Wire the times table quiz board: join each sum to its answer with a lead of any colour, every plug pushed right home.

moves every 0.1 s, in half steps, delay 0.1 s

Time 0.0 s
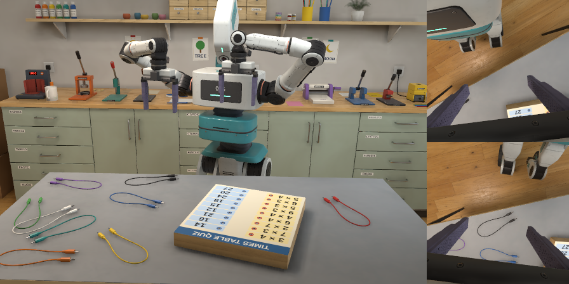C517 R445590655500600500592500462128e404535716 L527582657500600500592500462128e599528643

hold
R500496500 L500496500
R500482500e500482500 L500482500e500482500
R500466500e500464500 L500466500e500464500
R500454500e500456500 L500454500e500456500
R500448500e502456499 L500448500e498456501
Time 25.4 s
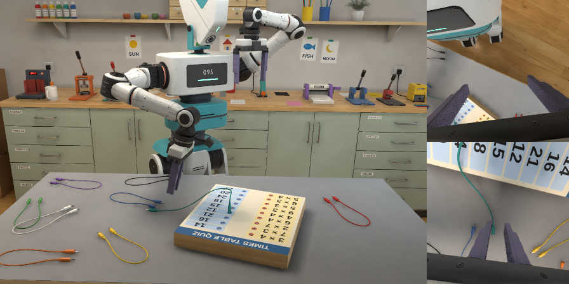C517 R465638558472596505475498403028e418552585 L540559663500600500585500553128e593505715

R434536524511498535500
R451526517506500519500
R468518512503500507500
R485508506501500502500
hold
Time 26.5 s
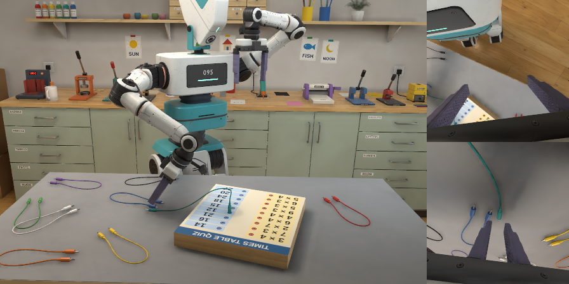C517 R449651563446584511481500402028e425558585 L540560663500600500585500553128e592506715

R499532498
R502526499
R500522500
R498514501500498500477
hold
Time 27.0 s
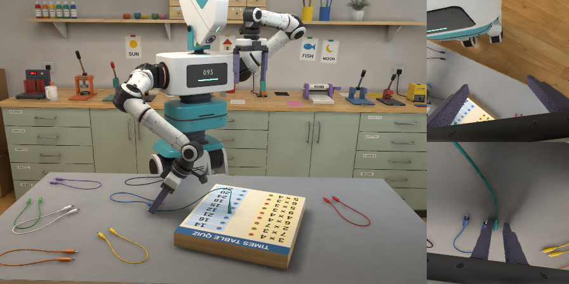C517 R449658562446584509484500401014e427563585 L540560663500600500585500553128e592506715

R499506503
hold
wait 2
R506490499498502496500
R517470493494504492500
R537442480487506484500
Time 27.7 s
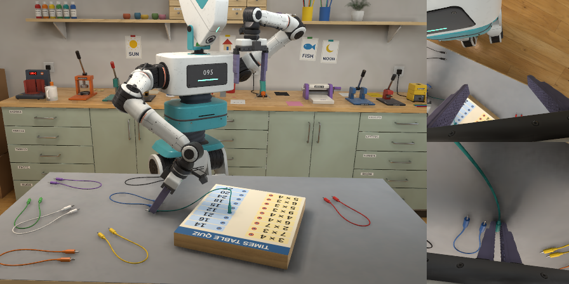C517 R449658562447584508485500401011e427562585 L540560663500600500585500553128e592506715

R557424471481508476500
R575424461475510467500
R588430456473512462500
R593434453471512458500e482466503
R594436451473512457500e486468504
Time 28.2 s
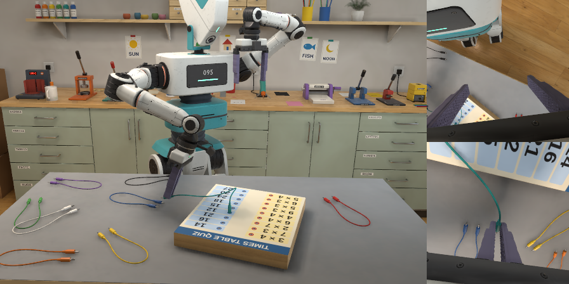C517 R466639553470595493474485404011e420552585 L540560663500600500585500553128e592506715

R593438449475512456500
R595438448475512456500
R594440445476512454500
R592446441478512453500
R591460433479512452500
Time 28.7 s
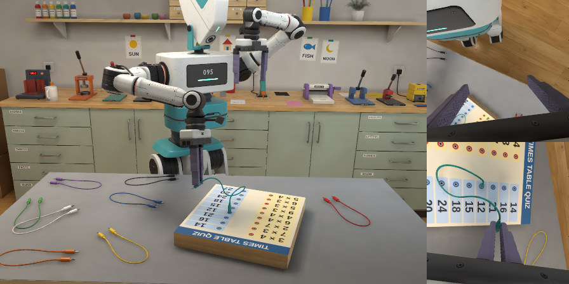C517 R495620537512594468453477415011e417547586 L540560663500600500585500553128e592506715

R590474426479512452500
R590490420479512452500
R589508418481510451500e526538495
R579534425481508451500
R566558437482508453500
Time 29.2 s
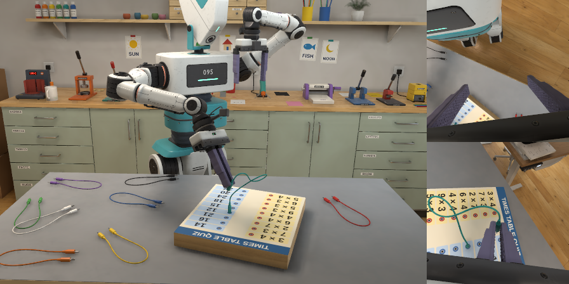C517 R519617516546573450436488424011e424557585 L540560663500600500585500553128e592506715

R549576453487506460500
R534584468491504469500
R522568480495502483500
R510544489
R505522496
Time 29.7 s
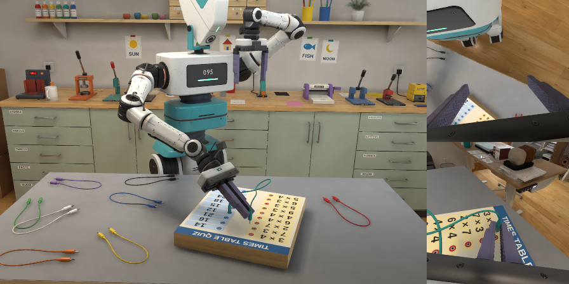C517 R530634506562553442431500427011e432574587 L540560663500600500585500553128e592506715

hold
R498504501500500500500
R498502501
hold
hold
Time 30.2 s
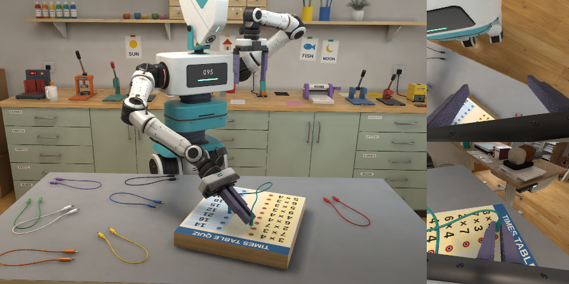C517 R530636505562553442431500427011e432574587 L540560663500600500585500553128e592506715

hold
R500504500
R500510500
R501514502
R500516500
R500518500
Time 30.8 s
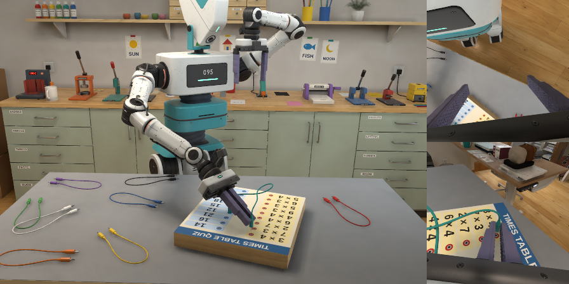C517 R530638506562553442431500427011e433576587 L540560663500600500585500553128e592506715

R500520500
R500518500
R500516500
hold
hold
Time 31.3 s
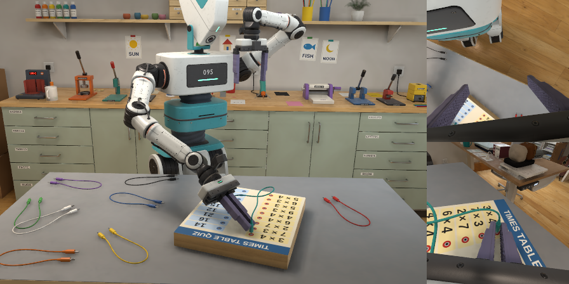C517 R531642506562553442431500427011e434578588 L540560663500600500585500553128e592506715

hold
hold
R499514503
R499524503
R497532503
R495538504
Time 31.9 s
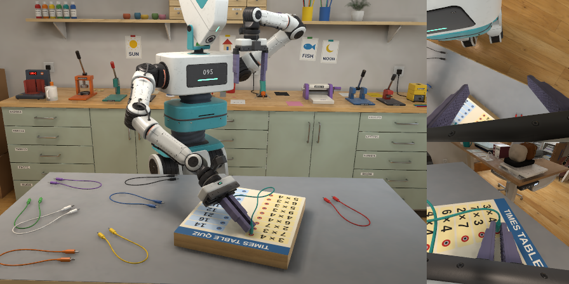C517 R531643506562552441431500427011e435580588 L539559664500600500585500553128e592506715

R495536504
hold
hold
hold
hold
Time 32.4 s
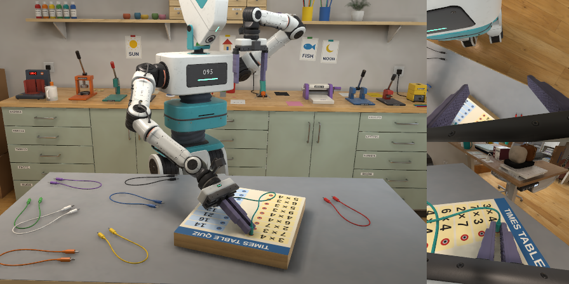C517 R531644505563551441431500427011e435582589 L539560664500600500585500553128e592506715

hold
R495524504
R497514503
R499506503
R499498503e501482493
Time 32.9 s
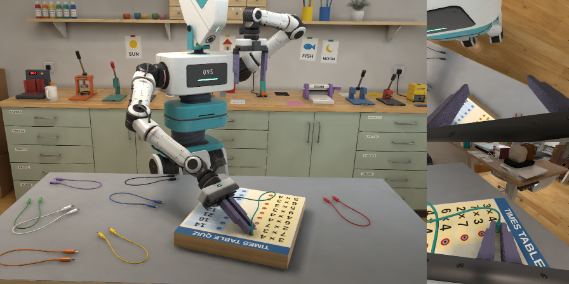C517 R531644505562551441431500427011e435581589 L540560663500600500585500553128e592506715

Re500484496
R499496503
hold
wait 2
R499496503500500500510
hold
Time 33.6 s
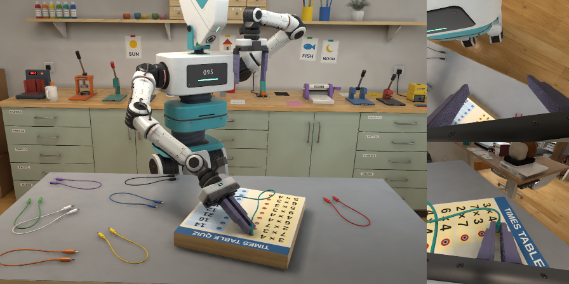C517 R531644505561553442431500428011e435579588 L540560663500600500585500553128e592506715

hold
hold
hold
hold
hold
hold
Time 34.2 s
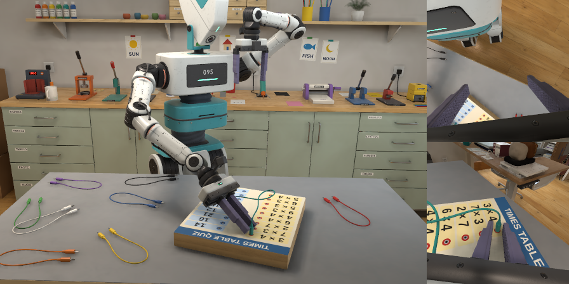C517 R531644506561553442431500427021e435579588 L540560663500600500585500553128e592506715

R493494505
R488484512
R478468520
R471454528496498502507
R467442529493492509500
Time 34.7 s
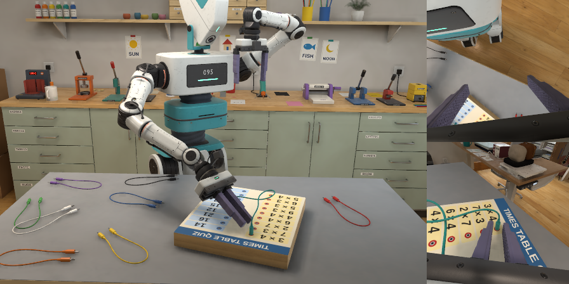C517 R527639509561553441431500428021e428578588 L540560663500600500585500553128e592506715

R469438529488484518500
R471442528479474527500e456436493
R471454530473468533500e463432494
R466468532471464539500
R459482537470462541500
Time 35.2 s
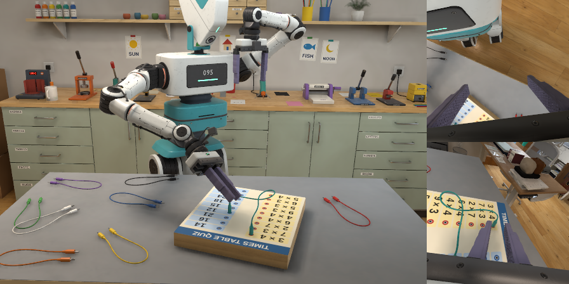C517 R518624517561557444451471418028e414565587 L540560663500600500585500553128e592506715

R456492540471460539500
R455500543470460537500
R454502544470460537500
R453504542472458536500
R455508541472458536500e463470516
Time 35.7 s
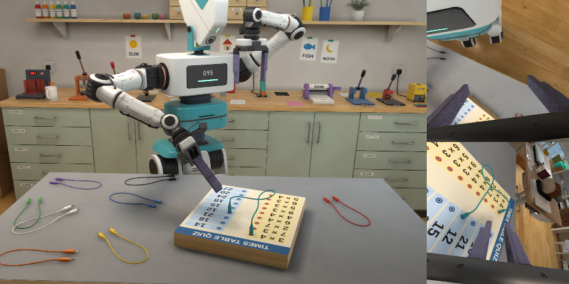C517 R506622529559563450500438422028e402554590 L540560663500600500585500553128e592506715

R455514541471458534500e468472516 Le502496499
R455520541471456534500e468484518
R456522540473456533500e461504521
R458518540472456532500e459510522
R455522541472454532500e461512525
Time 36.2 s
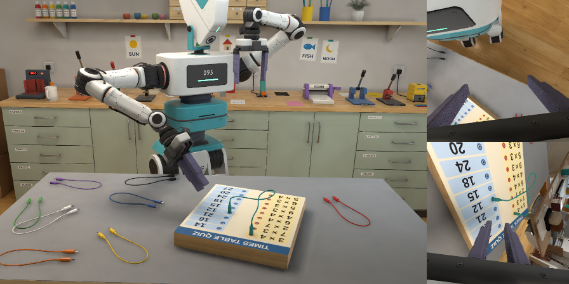C517 R492627542557570456553428455028e389551597 L540559663500600500585500553128e593505715

R455524541472452532500e461514525
R456522540472452532500e462516527
R456520540471452530500e465508530
R455524541473452529500e465508530
R456522540473452529500e465510530
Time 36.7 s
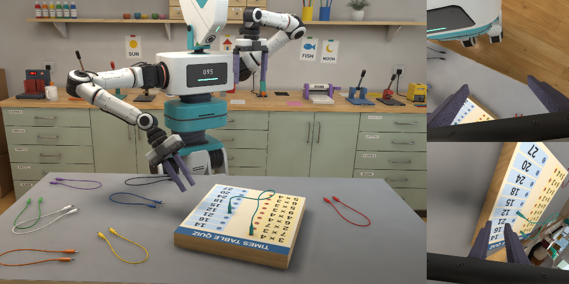C517 R481633552555575462581441500028e381553603 L540560663500600500585500553128e593506715

R456522540473450529500e466510532
R455522541474450526500
R455522541476450525500
R456522540476448525500
R456524539475448524500
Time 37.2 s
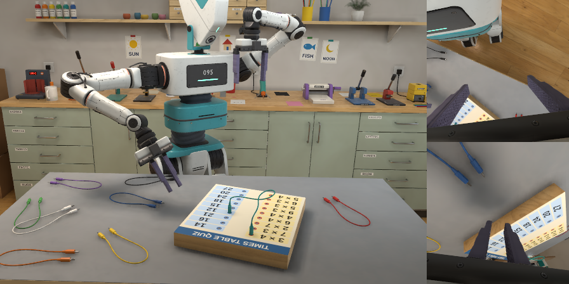C517 R467639565551580469578471555028e369557615 L540560663500600500585500553128e592506715

R455524541475446522500
R455522541476450521500
R469514529485466515500
R482508514494484507500
R491506508497492503500
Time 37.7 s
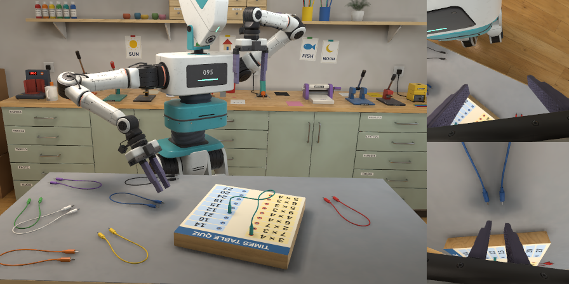C517 R458643573549583473556493582028e364558623 L540560663500600500585500553128e592506715

R491506508497494503500
R489506509497494503500
R491504508499494503500e493492505
R491504508498494501500e497490503
R488506507496496502500e497482503 Le499500498
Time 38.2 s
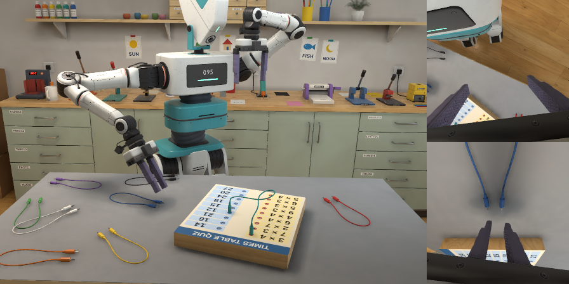C517 R455645576549583475551496586028e362558626 L540560663500600500585500553128e592506715

R488504507497496503500e500476500 Le501500502
R490506511497494503500e504472494 Le499498503
R488508514497492503500e505470496
R484510518e501472502
R487506514500498500500e500482504
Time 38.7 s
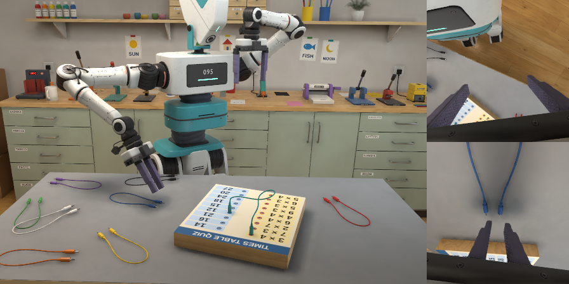C517 R452646579548584475546500589028e363551626 L540559663500600500585500553128e592505715

R494504507500498500500e499494503
Re500498500
hold
hold
R500514500500498500500e508498488
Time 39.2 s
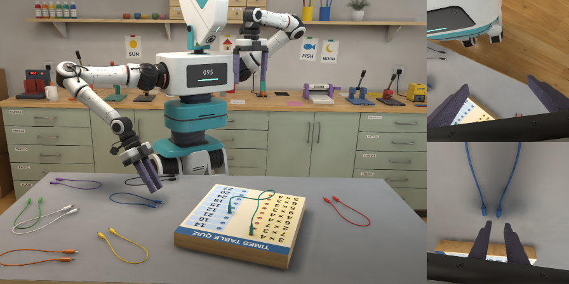C517 R451647580548584475545500589028e363549626 L540560663500600500585500553128e592506715

R501528497500494500500e514498477
R502534499500494500500e517502473
R502534499500496500500e513514479
R500536500e507520486
R500530500
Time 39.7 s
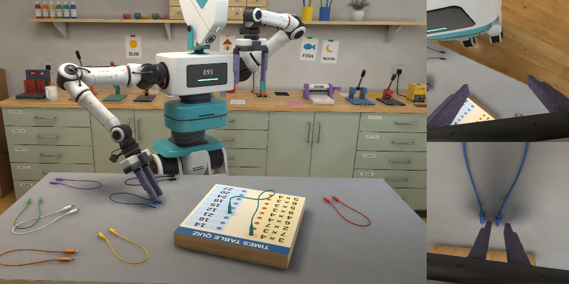C517 R451655580549584477542500591028e365550621 L540560663500600500585500553128e592506715

R500522500
R500510500
hold
R498504501500500500472
hold
hold
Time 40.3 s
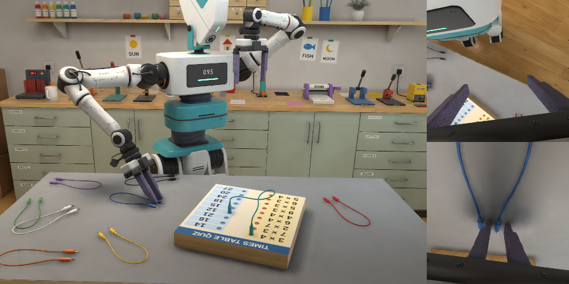C517 R451658580550583477542500591028e366553620 L540560663500600500585500553128e592505715

R498504501501500502500
hold
hold
hold
hold
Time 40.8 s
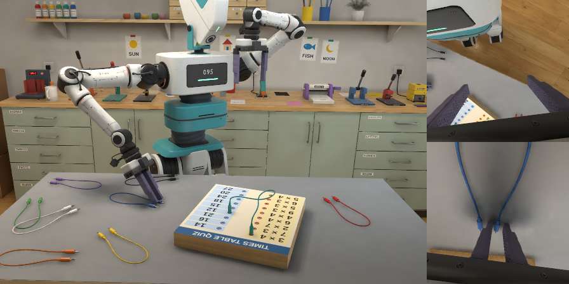C517 R451658580550584477542500591011e366553620 L540560663500600500585500553128e592505715

hold
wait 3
R501492493502504499500
R506476489506510498500
R515460485511520491500
R523452482518530486500
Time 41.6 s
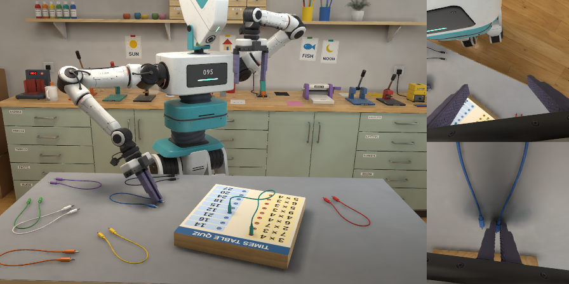C517 R452655578550583477547496588010e366551620 L540560663500600500585500553128e592505715

R527456477524538481500
R529462472528544479500
R534470468530546478500
R536474467530546478500
R537474465530546478500
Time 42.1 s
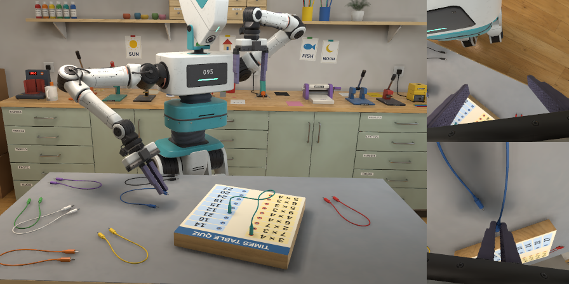C517 R460644571556579476573466559011e367553619 L540560663500600500585500553128e592505715

R538476466532544478500
R537476465532544478500
R537476465534544477500
R539476464534542477500
R537478465534542477500
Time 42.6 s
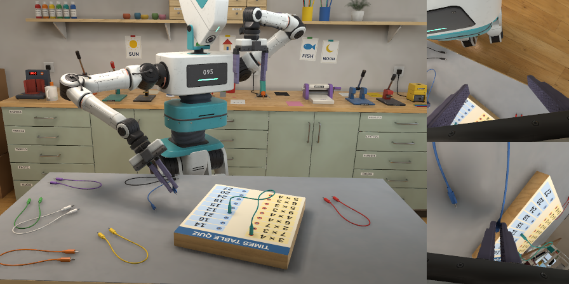C517 R470638562561575475579441516011e369559616 L540560663500600500585500553128e592505715

R537478465534542477500
R539478464535542476500
R539480464535540476500
R539484464538540477500
R541486463538538477500
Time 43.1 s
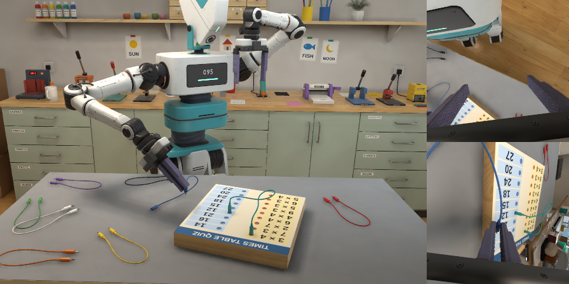C517 R480632552568569474560428464011e374568611 L540560663500600500585500553128e592505715

R541486463538538477500
R541488465538538477500
R543488464540538476500
R544486466540536476500
R546486470540536476500
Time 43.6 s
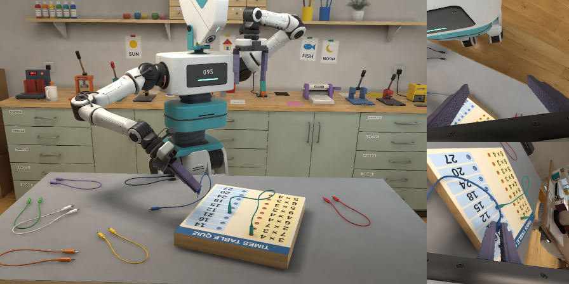C517 R492629542573563473523441423011e383576605 L540560663500600500585500553128e592505715

R545488472542536476500
R547492473542534476500e538516482
R546502476542532476500
R543512479540532476500
R539530483535528481500
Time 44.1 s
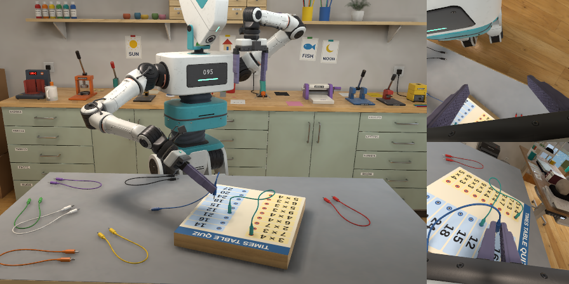C517 R505627534578557473484476404011e394582600 L540560663500600500585500553128e592505715

R533544486527520486500
R524542490516512491500
R513530494507506495500
R506514498502502499500
hold
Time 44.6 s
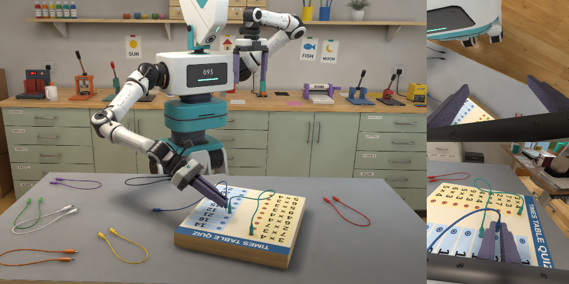C517 R513636531580553472467500406011e403590599 L540560663500600500585500553128e592505715

hold
hold
hold
R498504501
R498510501
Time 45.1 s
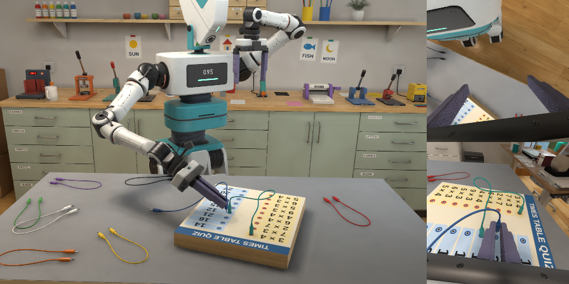C517 R513636531580553472467500406011e403590599 L540560663500600500585500553128e592505715

R500516500
R500518500
R500518500
R500518500
R500518500
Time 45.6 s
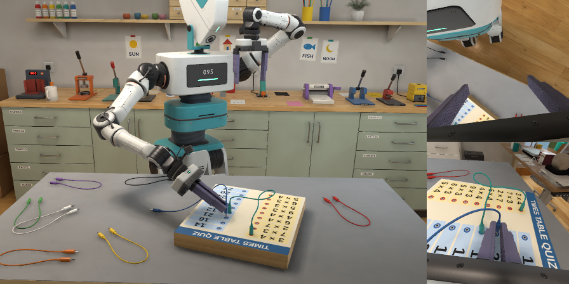C517 R513641531580553472467500406011e404592600 L540560663500600500585500553128e592505715

R500516500
hold
R498512501
hold
hold
